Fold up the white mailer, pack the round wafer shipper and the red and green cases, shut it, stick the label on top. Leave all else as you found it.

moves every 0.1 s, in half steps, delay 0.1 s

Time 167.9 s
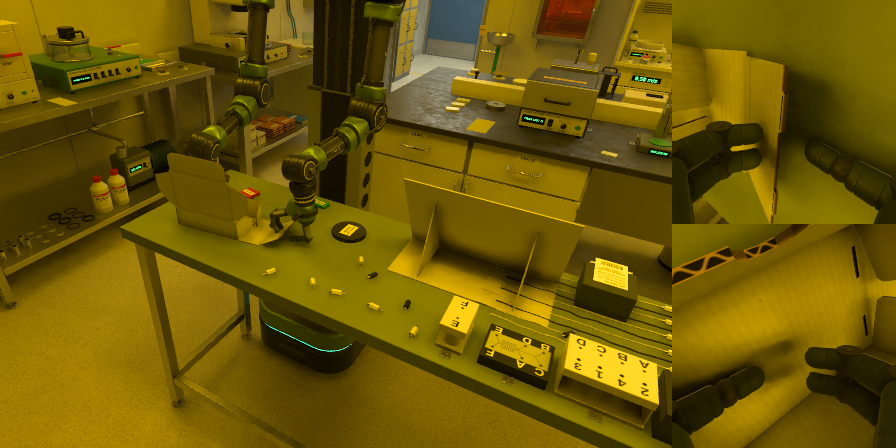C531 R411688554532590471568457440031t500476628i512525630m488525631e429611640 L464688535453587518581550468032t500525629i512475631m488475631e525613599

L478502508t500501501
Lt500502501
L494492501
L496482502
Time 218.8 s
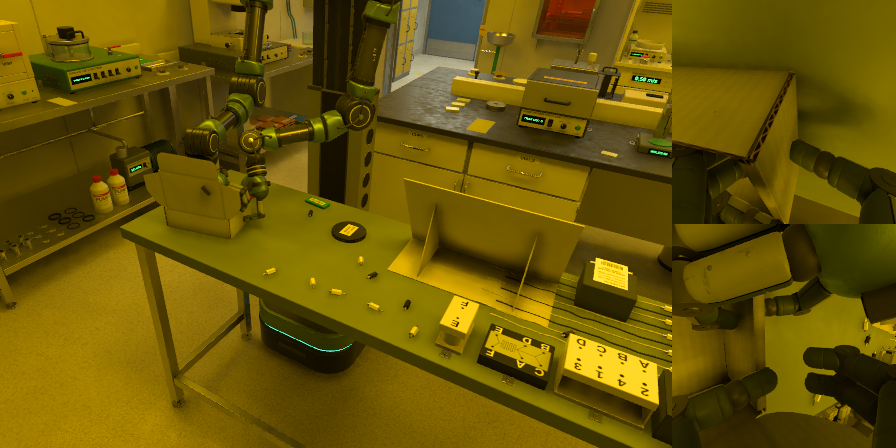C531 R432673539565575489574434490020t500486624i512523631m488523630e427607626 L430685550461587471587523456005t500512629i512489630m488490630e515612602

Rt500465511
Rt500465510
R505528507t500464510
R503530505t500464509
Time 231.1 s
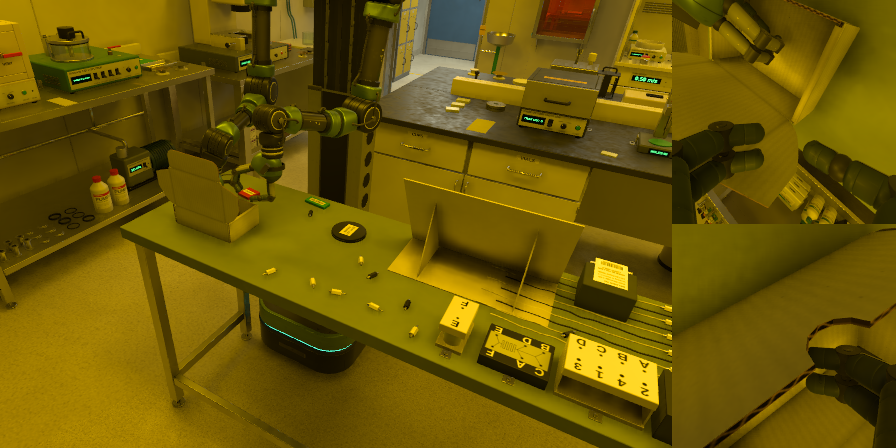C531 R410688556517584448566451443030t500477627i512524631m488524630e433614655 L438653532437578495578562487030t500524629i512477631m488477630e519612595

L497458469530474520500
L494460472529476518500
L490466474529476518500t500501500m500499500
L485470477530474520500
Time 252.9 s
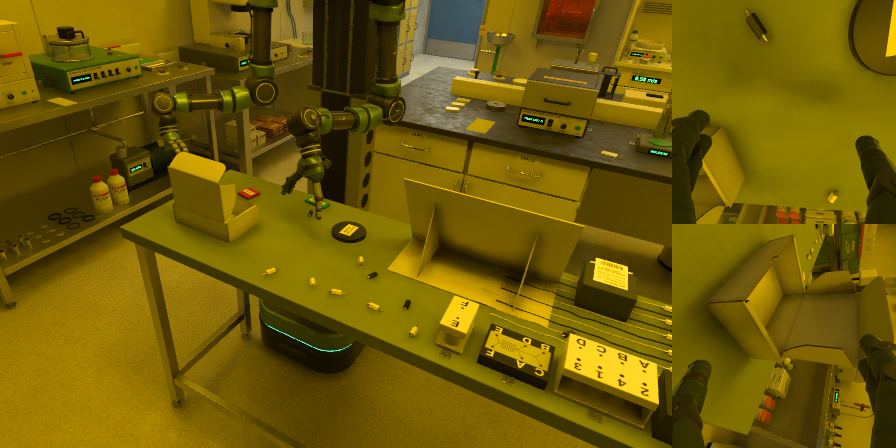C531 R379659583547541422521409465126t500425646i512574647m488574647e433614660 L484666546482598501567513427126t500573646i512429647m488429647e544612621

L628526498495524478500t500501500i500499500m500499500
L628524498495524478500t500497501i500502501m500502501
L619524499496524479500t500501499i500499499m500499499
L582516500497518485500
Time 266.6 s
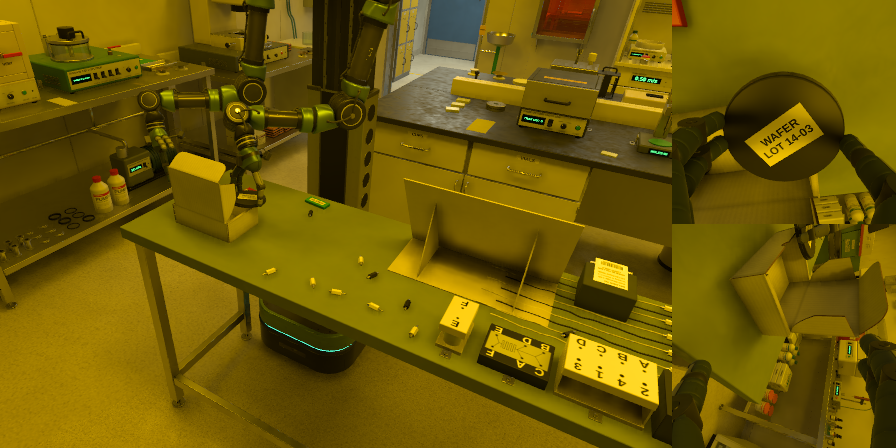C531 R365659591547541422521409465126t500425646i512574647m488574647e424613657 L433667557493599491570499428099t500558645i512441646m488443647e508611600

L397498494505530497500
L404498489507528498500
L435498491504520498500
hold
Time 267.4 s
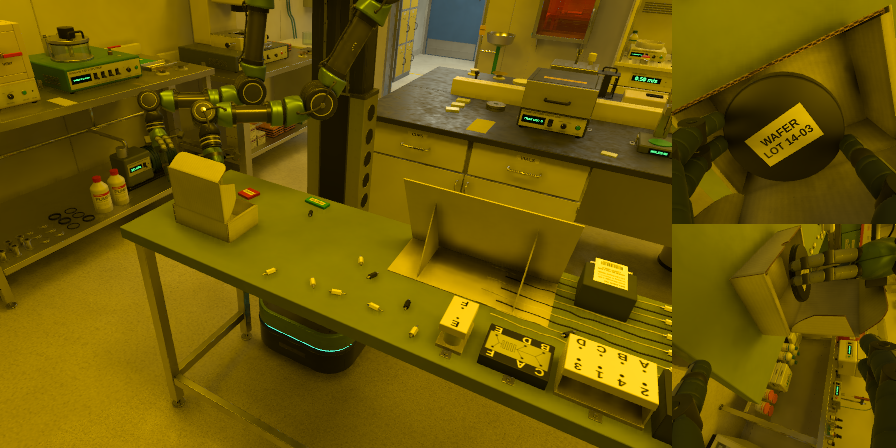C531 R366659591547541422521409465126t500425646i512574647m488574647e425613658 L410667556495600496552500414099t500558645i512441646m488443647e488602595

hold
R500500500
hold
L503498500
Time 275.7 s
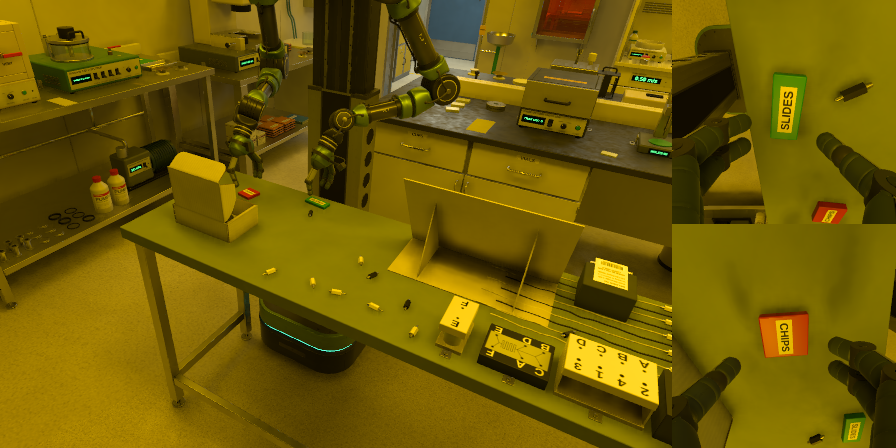C531 R427678602512599490563500577078t500452646i512547647m488547647e439604704 L488678591487599509440500420057t500538645i512463647m488463646e583597622

R501554498 L500554500
R502540501 L499540502
L500522503
R500512503
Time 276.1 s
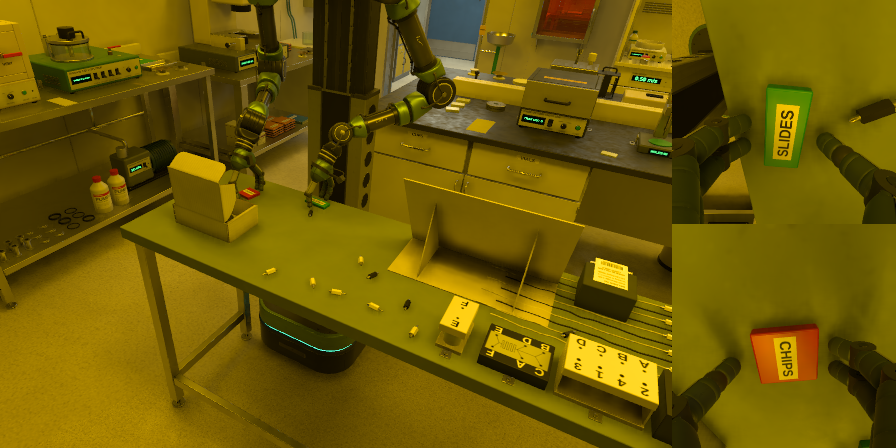C531 R427687601512599490564500577078t500452646i512547646m488547647e438605702 L488687591488599509441500419058t500538645i512463646m488463646e581598621

Rt500508500i500492501m500492500 L500512500t500492500i500507501m500508500
Rt500511500i500487501m500488500 Lt500488500i500511501m500512500
Rt500511500m500488500 Lm500512500
Rt500512500m500488500 Lt500488500m500512500
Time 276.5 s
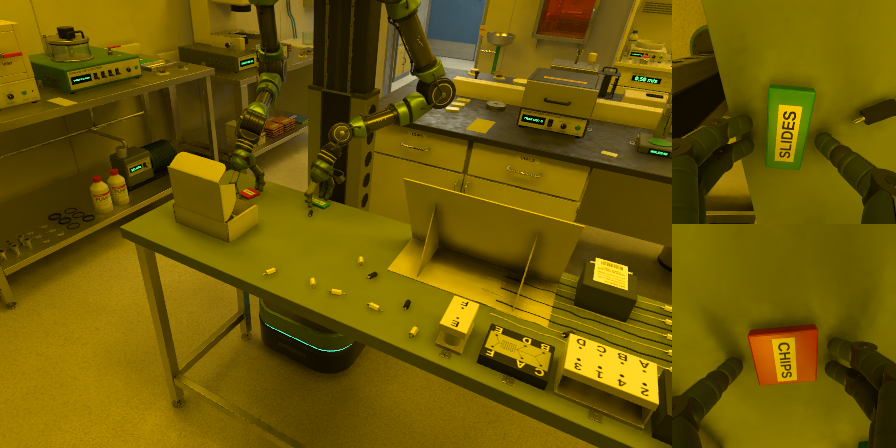C531 R427687601513599491563499577068t500458646i512546646m488540647e438605701 L488687591488599510441501419047t500532646i512465645m488471647e581598621

Rt500511500i500487501m500495500 Lt500489500i500511501m500505500
Rt500505500m500495500 Lt500495500i500511501m500505500
Rt500499500i500492501m500500499 Lt500501500i500511501m500500499
Rt500503499i500496500m500494499 Li500511500m500500499
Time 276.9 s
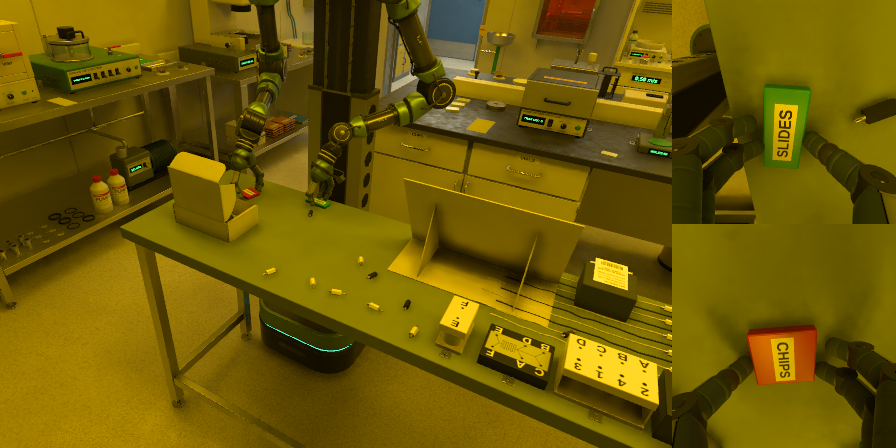C531 R428687602513599491564499577058t500465646i512544646m488535647e438605701 L488687591488599510441501419036t500525646i512469646m488475647e581598621

Rt500508498i500493500m500491498 Li500511500
Rt500512497i500491500m500489498 Li500512501
hold
Rt500510498i500490500m500489498
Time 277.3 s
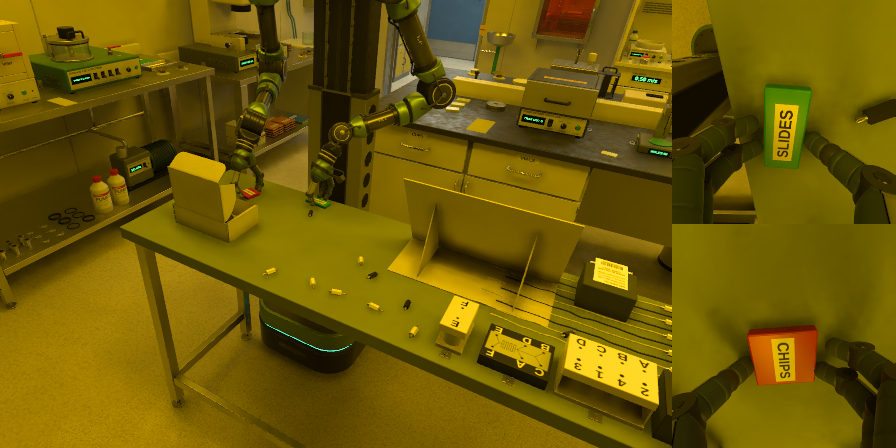C531 R428687602513599491564499577056t500466645i512544646m488534647e438605701 L488687591488599510441501419037t500526646i512470646m488475646e581598621

Rt500509499m500487498 Lt500496499i500502500m500502500
Lt500492498i500505499m500505499
Lt500488496i500508498m500508498
Lt500489497
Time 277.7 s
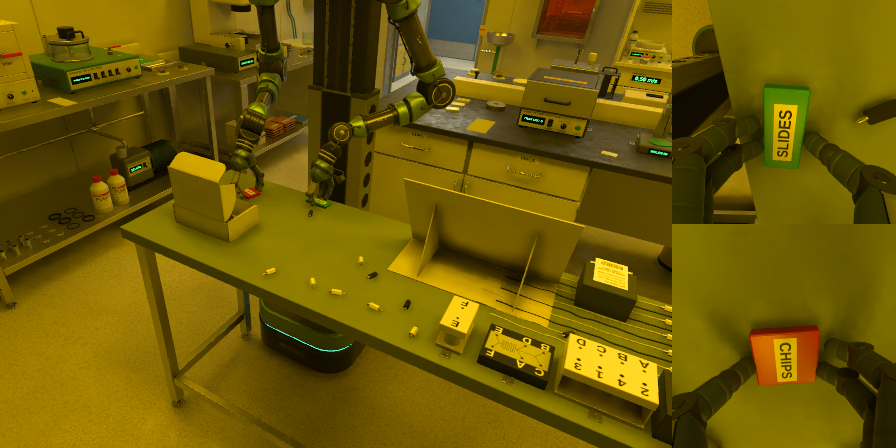C531 R428687602513599491564499577054t500468645i512542645m488535647e438605701 L488687591489599510441501419035t500524645i512470646m488475646e581598621

Lm500509498
Lt500492498m500510498
R497506497 L499506494
R497500497 L499500494
R497482497 L499482494
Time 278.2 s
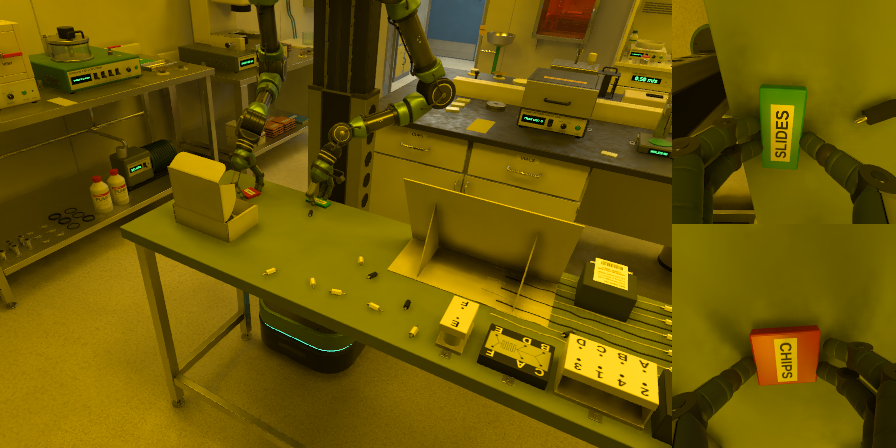C531 R428687602513599491564499577053t500468645i512541645m488535647e438605702 L488687591488599510441501419032t500522644i512472645m488474646e581598621

R497458497i500496501m500485498 L500458497
R498436499 L500436500t500494498i500504500m500509498
R499426502 L502428501t500495499i500502500m500508498
R500440503 L502440501
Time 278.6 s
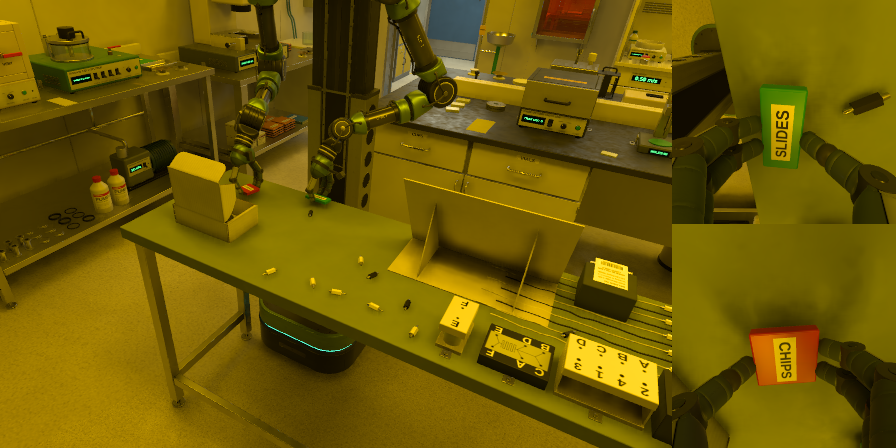C531 R427679601512599490564500577052t500467645i512537646m488535647e438603704 L488679590487599509441500419031t500523645i512473646m488475647e584596622

R502464501 L500464500
Lm500507498
hold
hold
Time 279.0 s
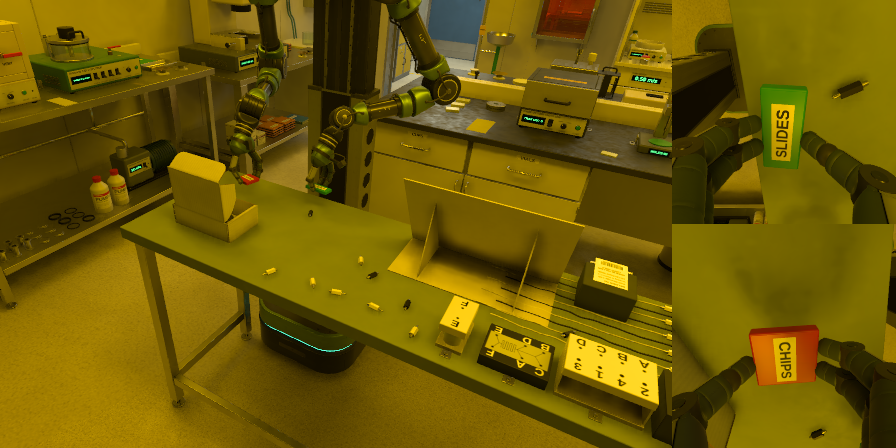C531 R427673602512599490564500577052t500467645i512537646m488535647e438603705 L488673591487599509441500419032t500523645i512473646m488475647e585595622

hold
hold
hold
R499502502
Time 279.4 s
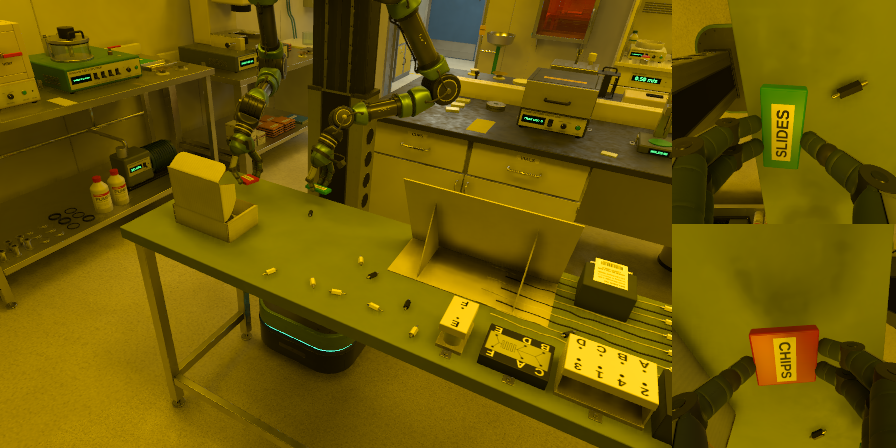C531 R427673601512599490564500577052t500467645i512537646m488535647e438603705 L488673591487599509441500419032t500523645i512473646m488475647e585595622

hold
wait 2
R487492466500516500500
R476484431500532500500
R468476407500542500500
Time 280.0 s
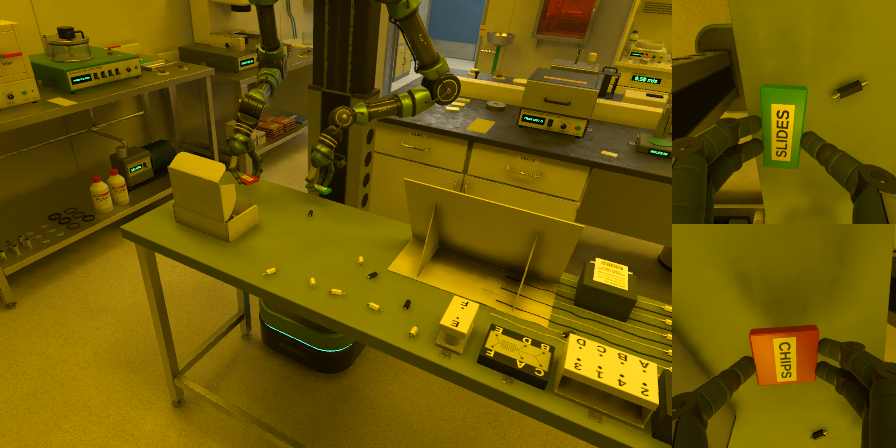C531 R426672599512599489568500574052t500467645i512537646m488535647e438605700 L488673591487599509441500419032t500523645i512473646m488475647e585595622

R467472401500544500500
R467472401500544500500
R469474402499544502500
R469480405500544503500
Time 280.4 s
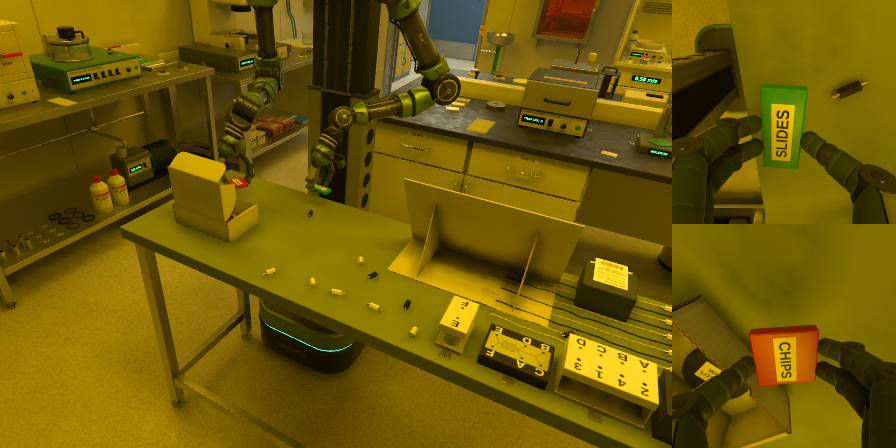C531 R421668583509599487583499556052t500467645i512537646m488535647e437610686 L488673590487599509441500419032t500523645i512473646m488475647e585595622

R469486405502544501500 L500500503
R469494405500544500500
R471504412500540500500
R480506440500528500500
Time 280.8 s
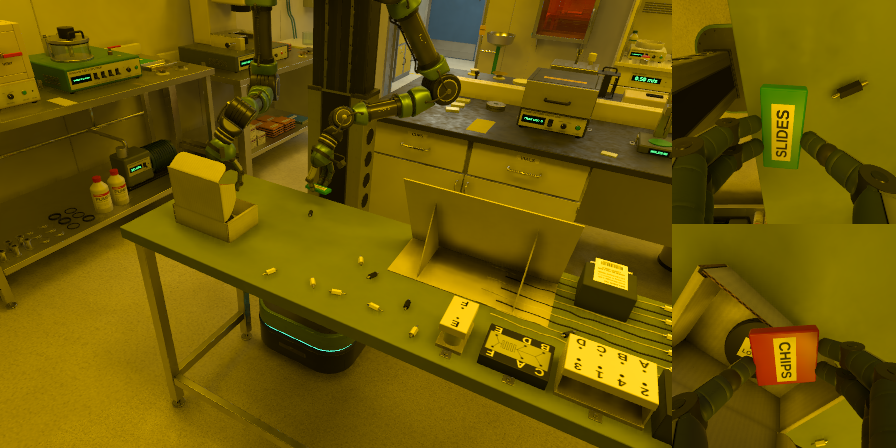C531 R414666564505599485596500528052t500467645i512537646m488535647e435614660 L488673591487599509441500419032t500523645i512473646m488475647e585595622

hold
hold
R500498503499500502500
hold
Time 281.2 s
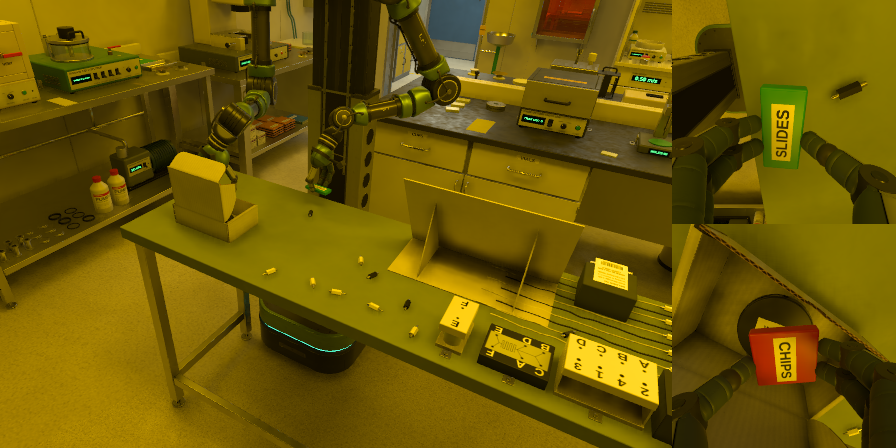C531 R412667558503599485598500519052t500467645i512537646m488535647e434614656 L488673590487599509441500419032t500523645i512473646m488475647e585595622

hold
R493520492
R487540484500502500500
R485554483
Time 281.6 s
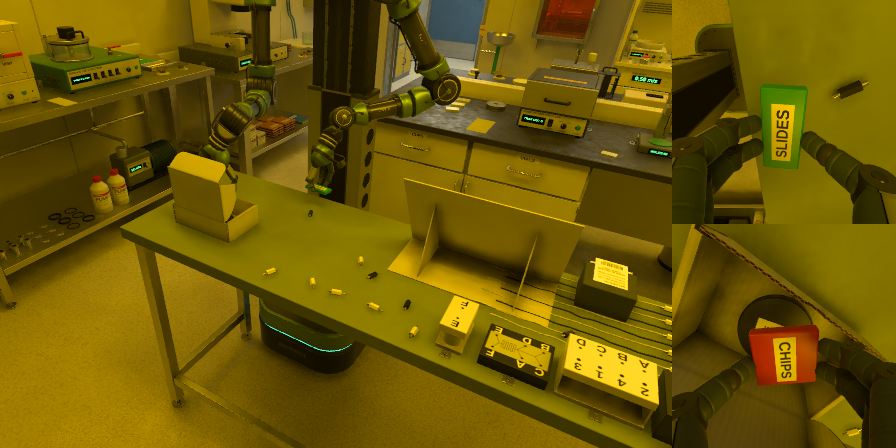C531 R412669557503599485598500519052t500467645i512537646m488535647e434614654 L488673591487599509441500419032t500523645i512473646m488475647e585595622

R489556488
R495554493
R498548499
R500536503
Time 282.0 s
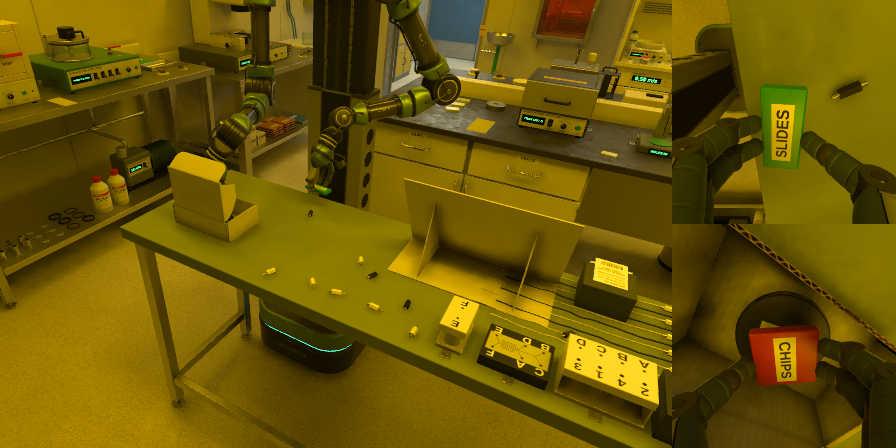C531 R410679554503599485598500518052t500467645i512537646m488535647e434613651 L488673590487599509441500419032t500523645i512473646m488475647e585595622

R500524503t500507499i500499500m500489498
Rt500502500m500496500
R499504502t500499500i500501500m500501500
Rt500498500i500502500m500502500
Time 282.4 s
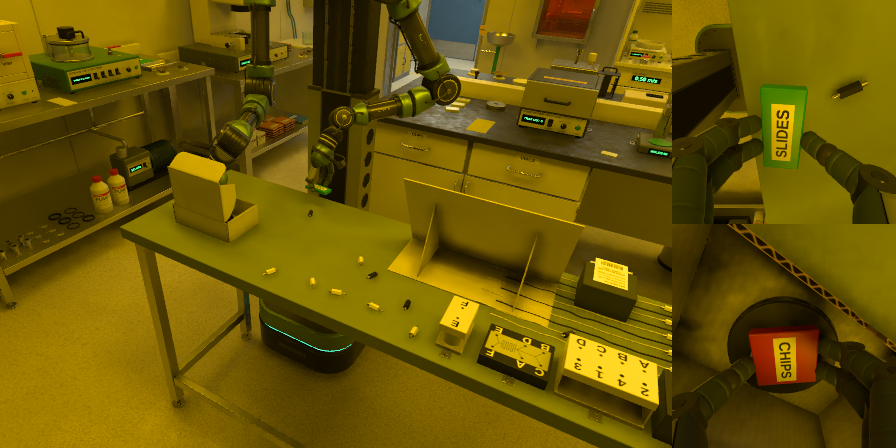C531 R410683555503599485598500518052t500467645i512537646m488535647e434613651 L488673590487599509441500419032t500523645i512473646m488475647e585595622

Rt500497500i500504500m500503500
Rt500496500i500505500m500504500
Rt500492500i500509501m500506500
Ri500509500m500504499
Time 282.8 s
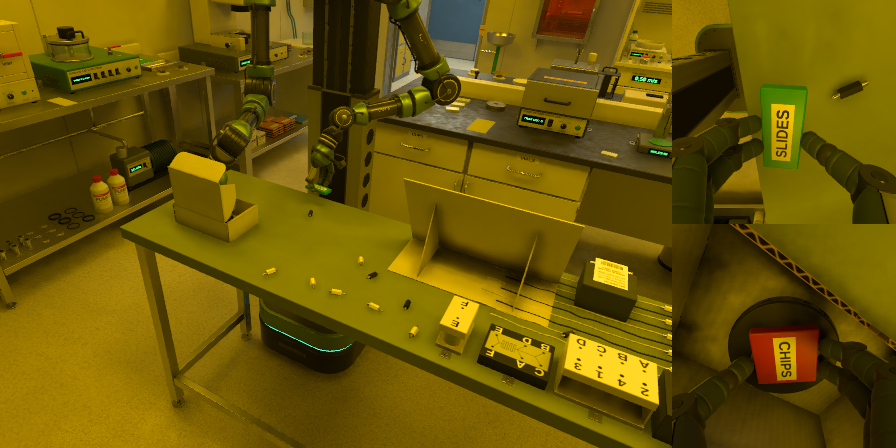C531 R410683555503599485598500518059t500463645i512539646m488539647e434613651 L488673590487599509441500419032t500523645i512473646m488475647e585595622

Ri500509500
Ri500508500
hold
Ri500504501
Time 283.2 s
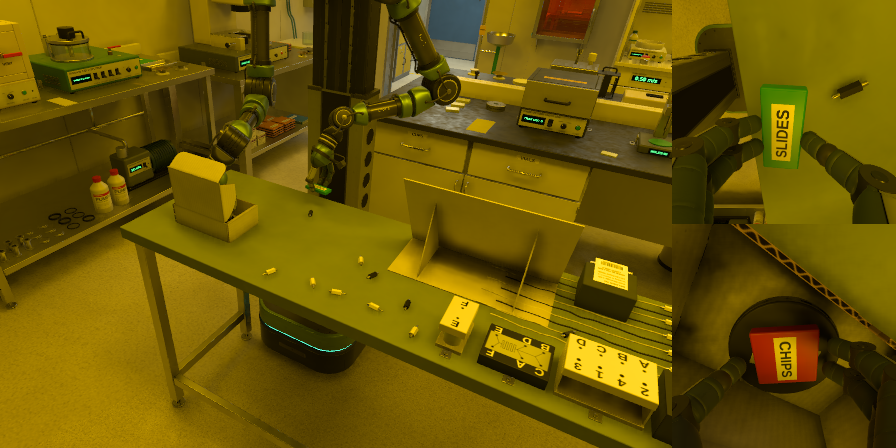C531 R410683555503599485598500518071t500457645i512547646m488542646e434613651 L488673590487599509441500419032t500523645i512473646m488475647e585595622

Ri500498500
Ri500493500
Lt500495499i500504499
Ri500494500
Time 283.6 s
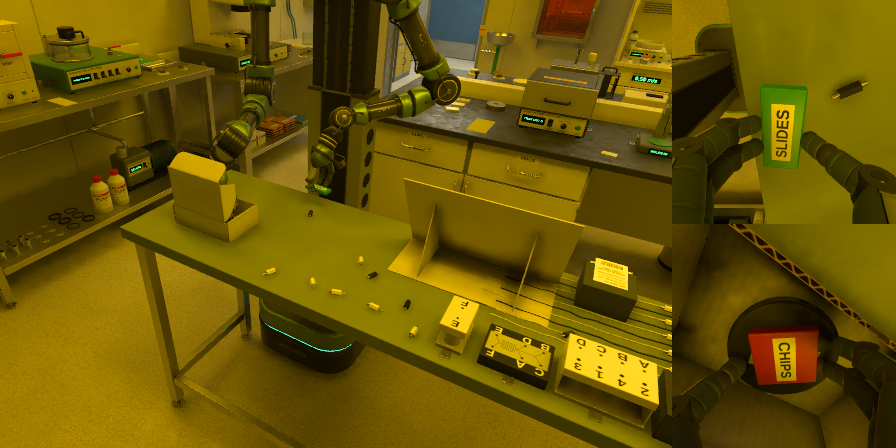C531 R410683555503599485598500518070t500457645i512546646m488542646e434613651 L488673590487599509441500419032t500523645i512473646m488475647e585595622

hold
hold
hold
R500498503
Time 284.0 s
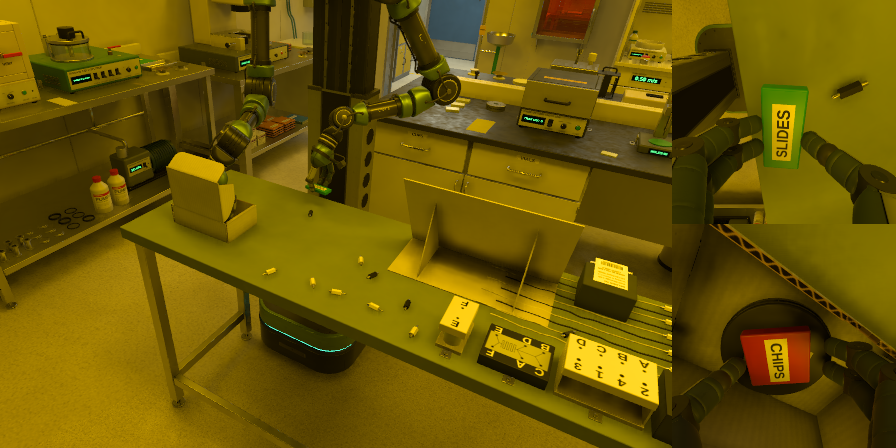C531 R410683555503599485598500518068t500457645i512542646m488542646e434613651 L488673590487599509441500419032t500523645i512473646m488475646e585595622

hold
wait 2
R496494502 L506462477500498500500
R494488501 L511426452498494499500
R494474501 L502402434498490499500
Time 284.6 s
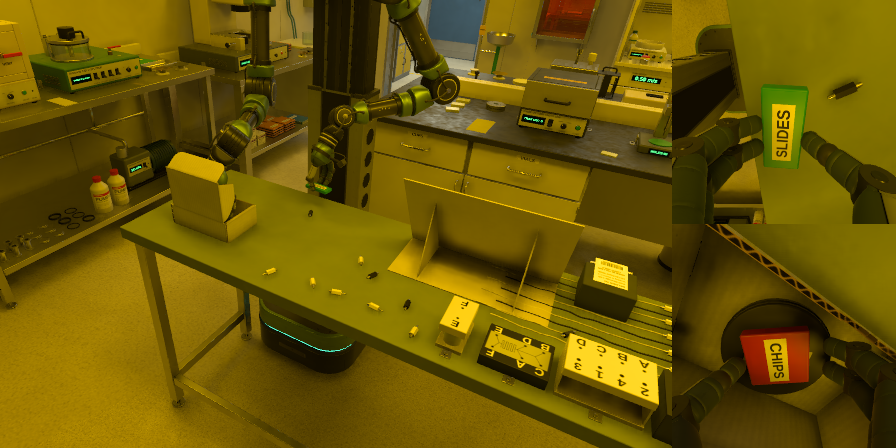C531 R409682555503599485598500518068t500457645i512542646m488542646e434613651 L489668586487599509442500418032t500523645i512473646m488475646e583595629

R497462503 L483404429498490499500
R501444506 L451424430497488500500
R506430512 L423448433497488500500
R517426529 L400478445498486499500
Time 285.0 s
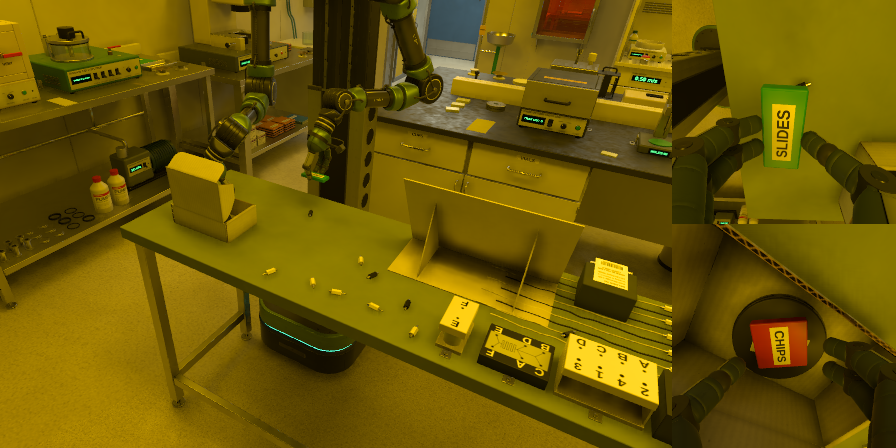C531 R409675555503599484598500518068t500457645i512542646m488542646e434613652 L484654576487599507447499415032t500523645i512473646m488475646e574599635

R524434553 L386500456500488500500
R510458580 L380518470500488500500
R489480599 L378526478500490500500
R473494612 L379532484500490500500t500492498i500505499m500508498
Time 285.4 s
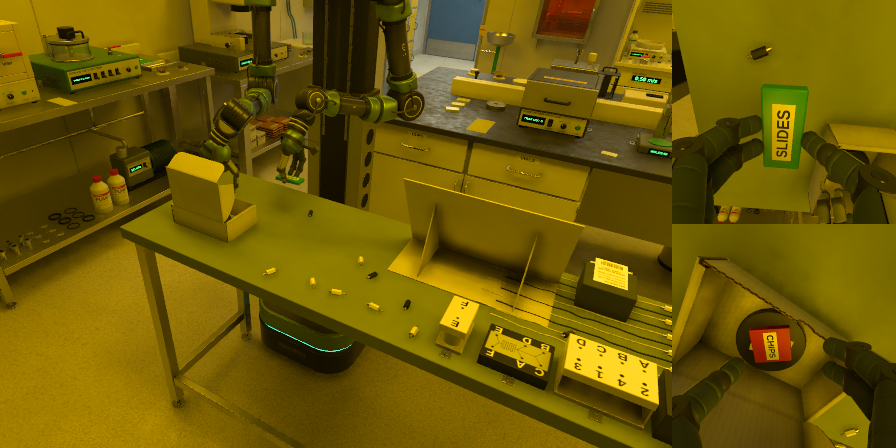C531 R411664567503599484598500518068t500457645i512542646m488542646e435614665 L461656567487599506455500411032t500523645i512473646m488475646e553611618

R468498616 L378534486500492500500t500491498m500509498
R468500616 L378536486499492502500t500490497i500506498m500510497
R469500614 L379534484500492503500
R471500615 L381532481500490503500
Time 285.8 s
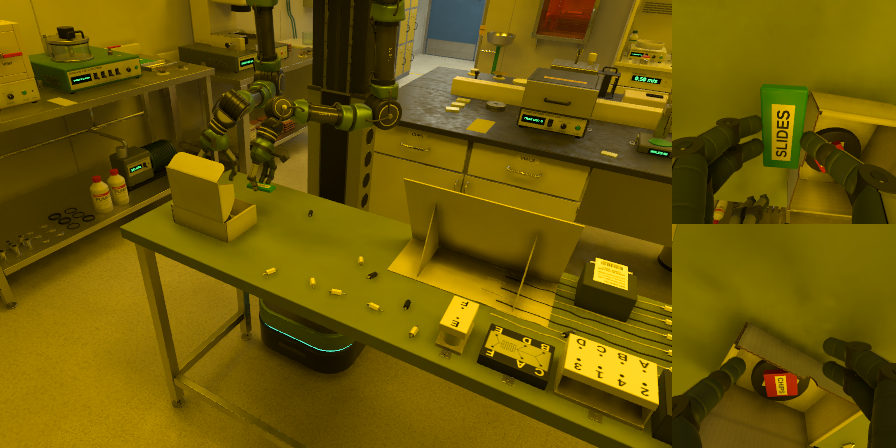C531 R405664588503599484598500518068t500457645i512542646m488542646e440611684 L438662564486599506459500409031t500523645i512474646m488475646e533614608

R474498608 L381526478502490501500i500506499m500510498
R482498576 L381518473500490500500
L387510470499490502500
L422504478
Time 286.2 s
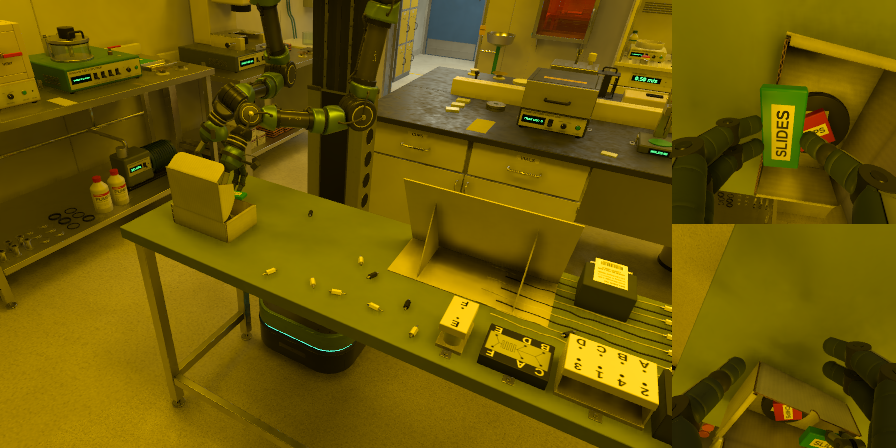C531 R402664603503599484598500518068t500457645i512542646m488542646e447607695 L417666560486599506465500406031t500523645i512473646m488475647e512612601

hold
R503500500
L504498501t500495499i500504499m500508498
hold
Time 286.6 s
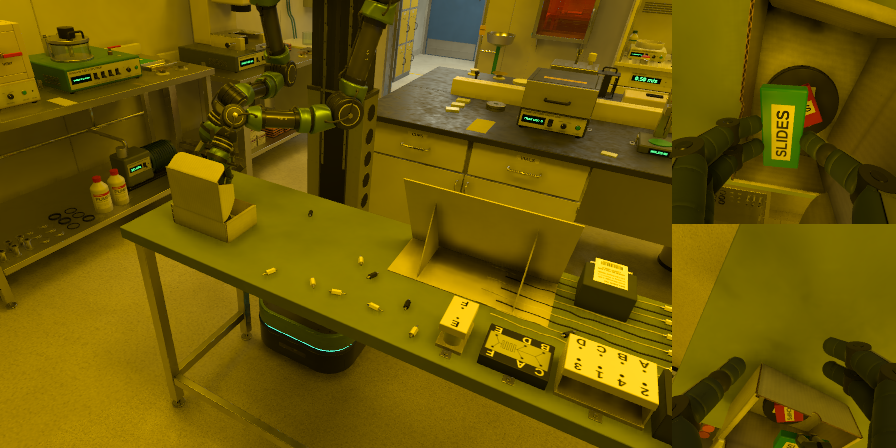C531 R401664602503599485598500518068t500457645i512542646m488542646e447607695 L412667558485599505467500406031t500523645i512473646m488475647e508611599

hold
hold
hold
hold
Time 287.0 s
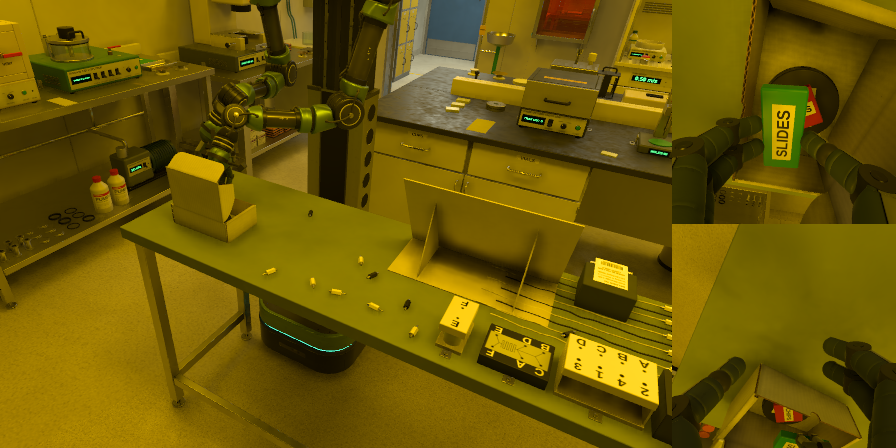C531 R401664602503599485598500518068t500457645i512542646m488542646e447607695 L412667558485599505466500406032t500523645i512473646m488475647e508611599

hold
hold
L492520488500498500500
L483542476
L483560476500496500500
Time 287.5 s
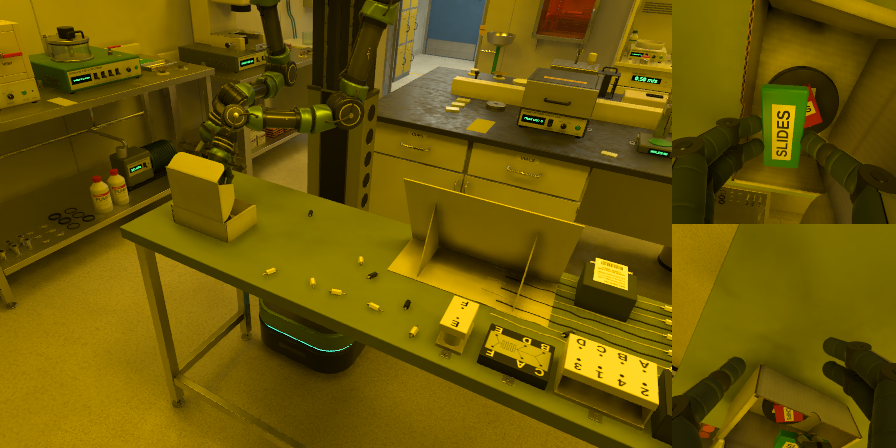C531 R402664603503599485598500518068t500457645i512542646m488542646e447607695 L411669557485599505467500406032t500523645i512473646m488475647e506610598

L493560487t500493498
L500548497t500492498i500505499m500509498
L502530501t500494498i500504499m500507498
Lt500498500i500501500m500502500
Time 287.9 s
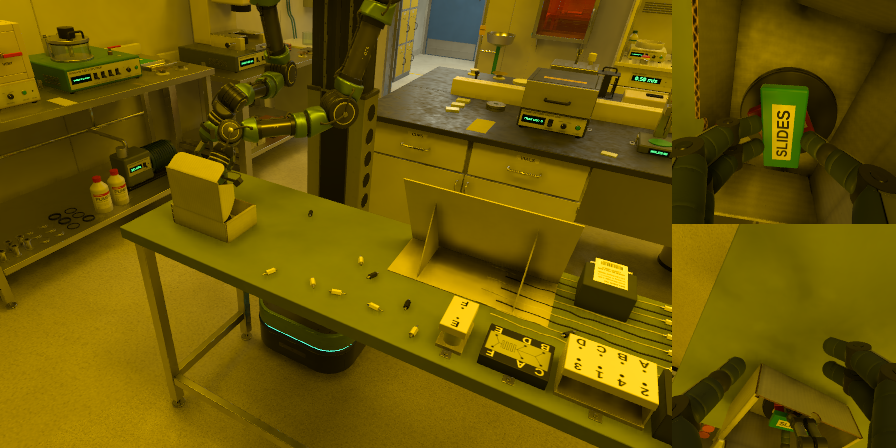C531 R401664602503599485598500518068t500457645i512542646m488542646e447607695 L409679554485599505468500405032t500523645i512473646m488475647e503609597

Lt500501500i500499500m500499500
Lt500502500i500498500m500498500
R503500500 Lt500503500i500496500m500496500
Lt500504500i500495500m500495500
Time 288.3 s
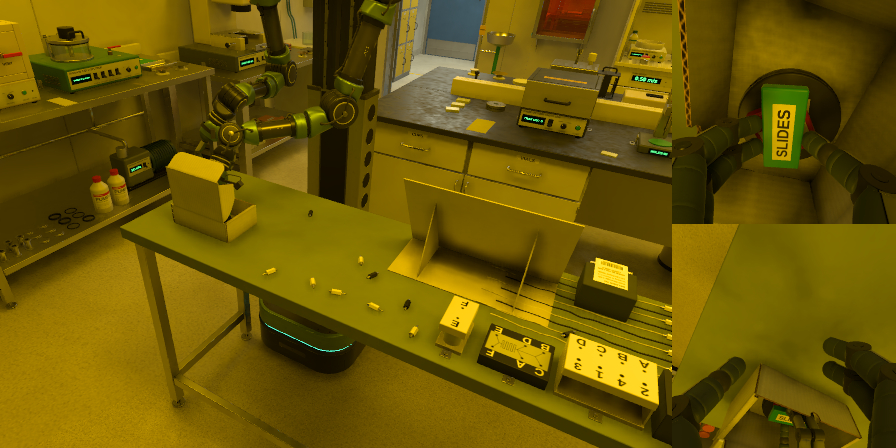C531 R401664602503599485598500518068t500457645i512542646m488542646e447607695 L409680554485599505468500405035t500525646i512472646m488474647e503609597

Lt500508500i500492501m500494500
Li500491501m500496500
Li500492501
Li500494501
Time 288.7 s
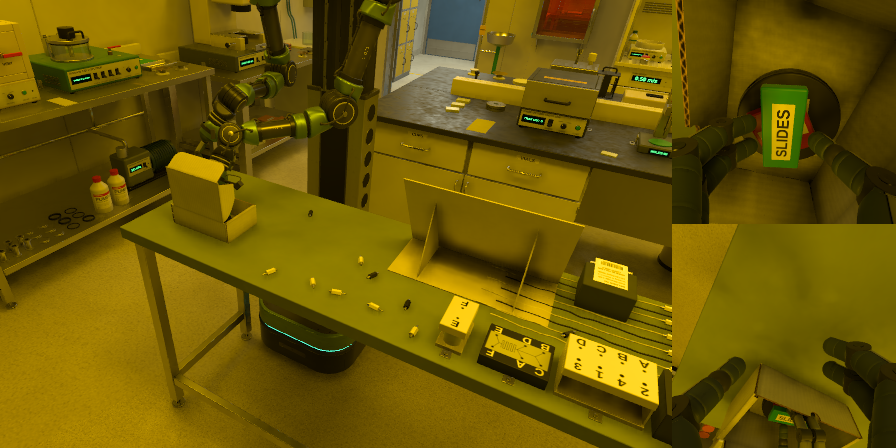C531 R402664602503599485598500518068t500457645i512542646m488542646e447607695 L409680554485599505468500405048t500532646i512465647m488468647e503609597

Li500496500
Li500498500
Li500500499
Li500501500
hold
Li500502500
Li500502500
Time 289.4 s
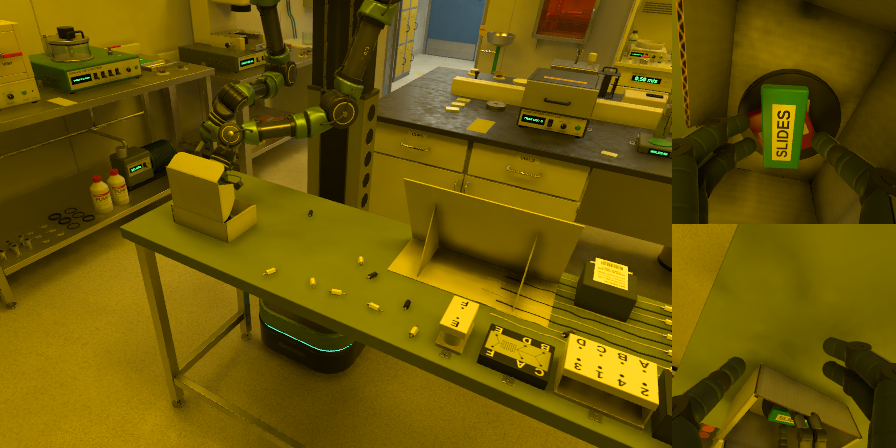C531 R402664602503599485598500518068t500457645i512542646m488542646e447607695 L409680554485599505468500405051t500533646i512463647m488468647e503609597

hold
hold
L503498500
Li500502500
L504498501
Li500501500
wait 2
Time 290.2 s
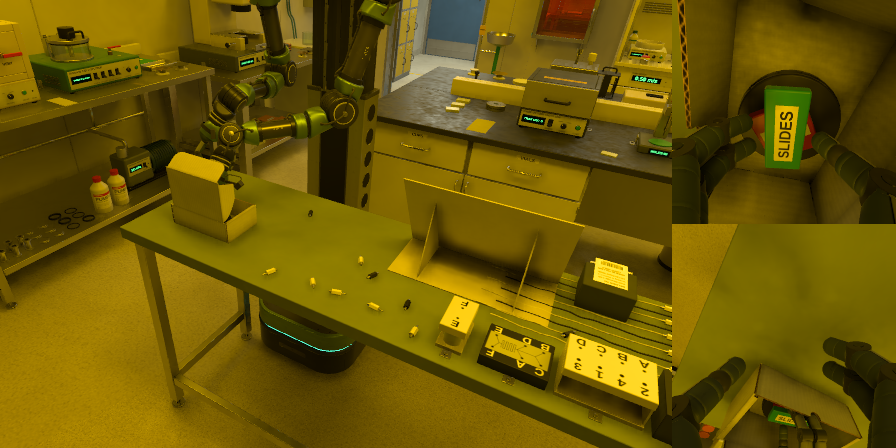C531 R402664602503599485598500518068t500457645i512542646m488542646e447607695 L409680554485599505468500405050t500533646i512464647m488468647e503609597

R473510470502506488500t500509500i500491500m500492500 L502480501i500502500
R444518439506510477500t500512500i500488500m500488500 L502462501i500504500
R419522419507514469500t500512500i500488500m500488500 L505446507
R412524415508514468500t500512500i500488500m500488500 L509440515
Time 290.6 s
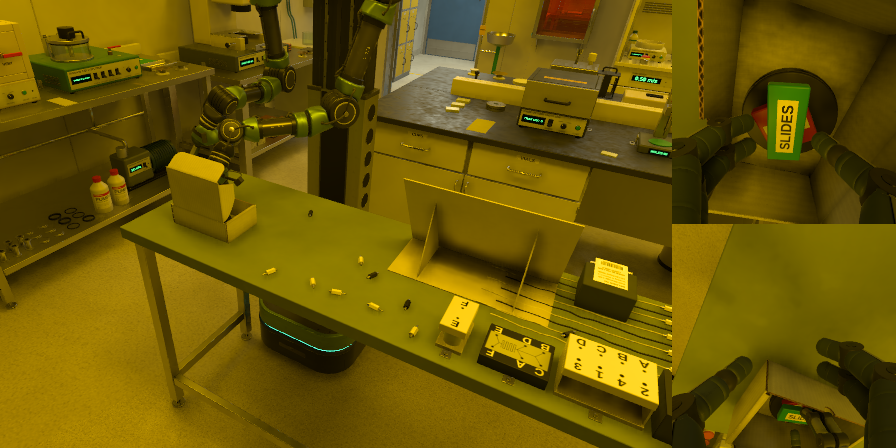C531 R394667594513598487598488513049t500467645i512533646m488533646e445612680 L410674555485599504468500405049t500533646i512467647m488468647e504610598

R408524420508516468500t500503500i500498500m500498500 L518438532i500501500
R408522423510516469500t500514497i500489498m500490498 L525442546502498501500
R410518424508516471500t500504500i500495500m500495500 L522446543505486504500
R412518421507516469500t500512497i500491498m500491498 L512450530509474508500
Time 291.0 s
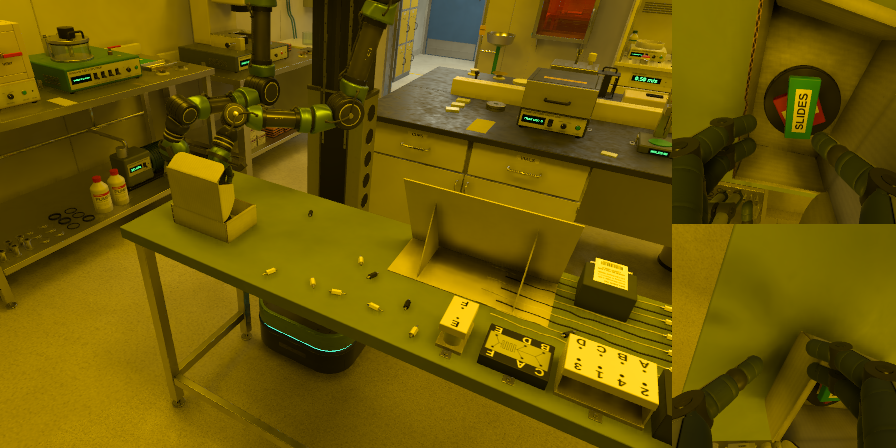C531 R377672579532594490595468502029t500478644i512524646m488524646e429613654 L413664561484599505471500404048t500533646i512468647m488468647e510611601

R419518413507516469500t500498501i500499501m500499501 L502452517513464513500
R428520408507516469500t500507498i500495499m500495499 L500454513514460514500t500499500i500501500m500501500
R445516406507516469500t500495502i500502501m500502501 L497454510513458516500
R462514407506516471500 L498454509511458514500
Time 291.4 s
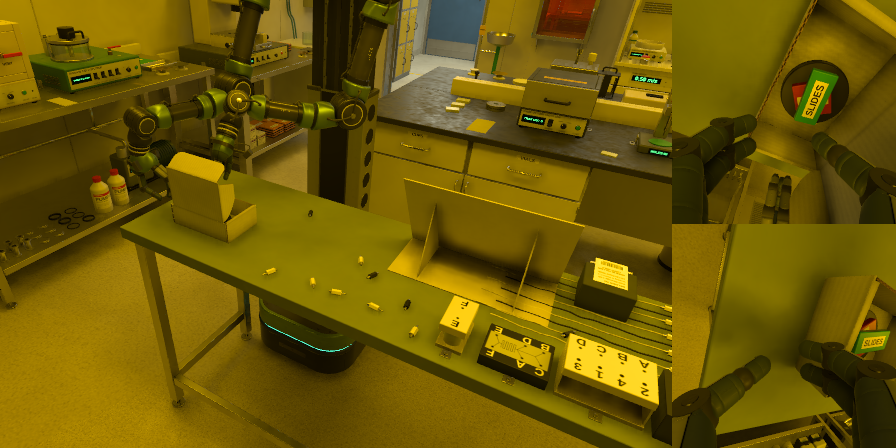C531 R364676563549586490586450492022t500481644i512520646m488520646e409605632 L412656564474596508494506400048t500533646i512468647m488468647e510611601

R482508411505516475500 L498454509511460514500
R499504419504514480500 L498454509510460516500
R507500447502510488500 L497454507512460517500
R507500475 L498456506512460517500t500499500i500501500m500501500
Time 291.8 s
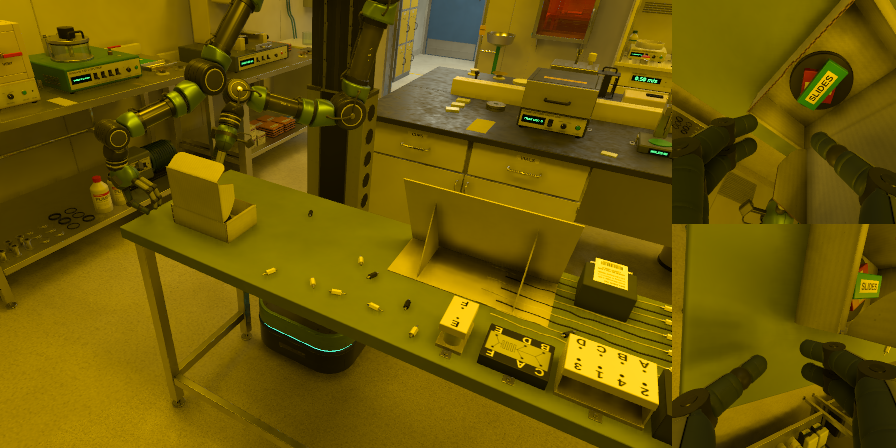C531 R362677548560579487577439483029t500476645i512522646m488523646e395591614 L411648565463593506518514403047t500533646i512469647m488469647e510611601

L496456505512460517500
L495456503512460517500
R503498503500500500500 L493458502512460517500
L493460499512462517500
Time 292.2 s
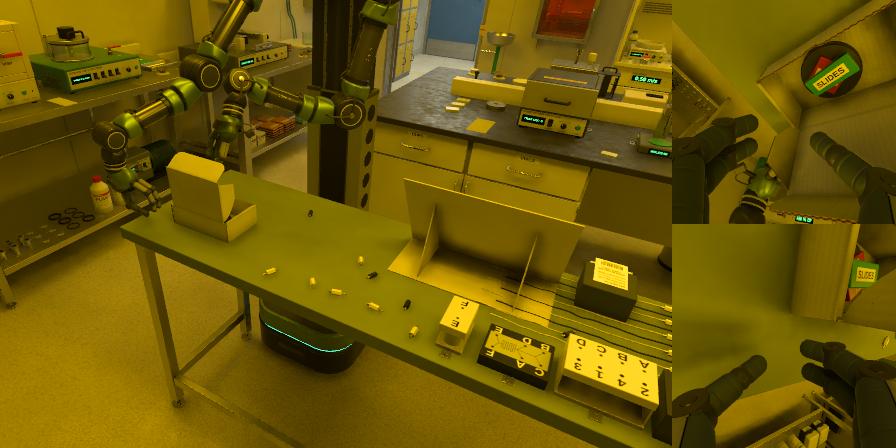C531 R362677548560579486577438483030t500476646i512522646m488523646e395590614 L410640565452588502540524411045t500532646i512469647m488469647e510611601

L493460499513462519500
L493462499512462520500t500499500i500501500m500502500
L493462497512460520500m500501500
L493464497513462519500
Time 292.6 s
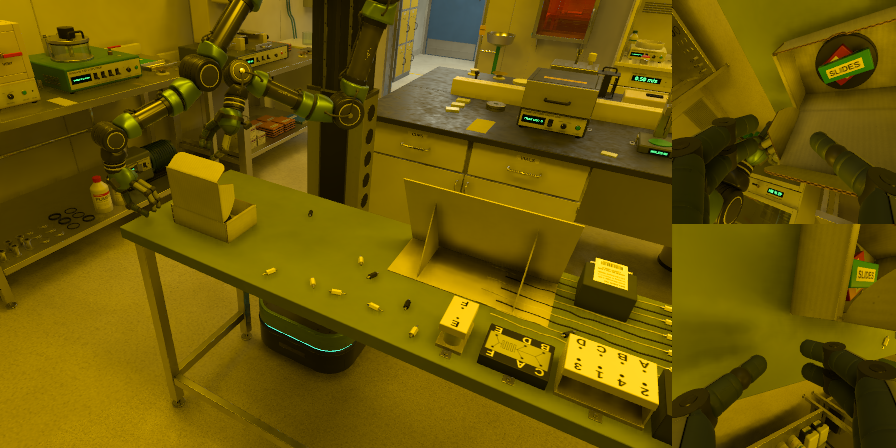C531 R362677547560579487577438483030t500476646i512522646m488523646e394590613 L408634565443582497554534423045t500532646i512470647m488470647e509611601

L491464495513462519500
L491466495513462519500
L492470494513462519500
L491472492513462519500t500499500i500501500m500501500
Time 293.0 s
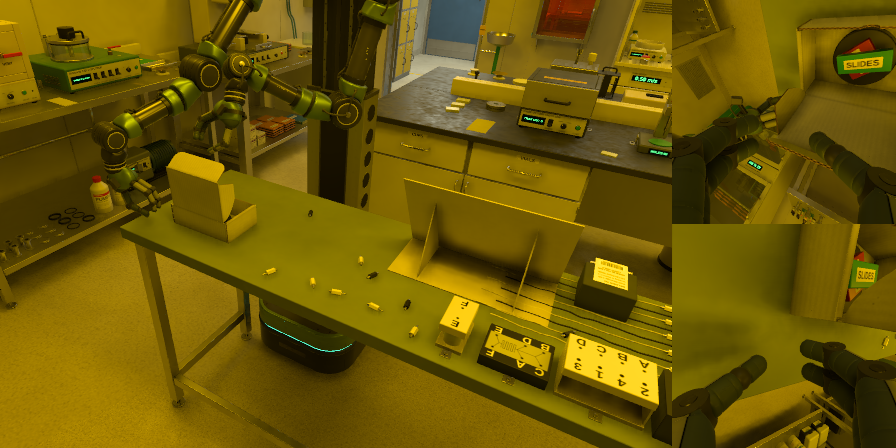C531 R362677548560579487577438483030t500476646i512522646m488523646e394590614 L405627564436576488566547442044t500531646i512470647m488470647e507611601

L490472490513462519500
L490474490513462519500
L489476488515462520500
L490478487515460520500
